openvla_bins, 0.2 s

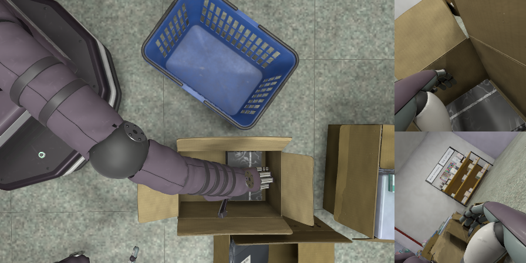R -129 389 790, 66 -74 -14, 74 67 -1, 114, tips 15 -24 137, 21 109 141, 4 109 141, -13 110 136, -28 111 118. L 161 175 964, 0 5 100, -100 0 0, 114, tips 15 41 127, 21 -125 130, 4 -126 130, -12 -127 125, -29 -124 110. Camera 1076, 2 2 -100

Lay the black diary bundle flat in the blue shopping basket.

128 128 128 128 128 128 255 128 128 128 128 128 128 128 128 128 128 128 128 128 128 128 132 127 144 128 128 128 255 128 128 128 128 128 128 128 128 128 128 128 128 128 128 128
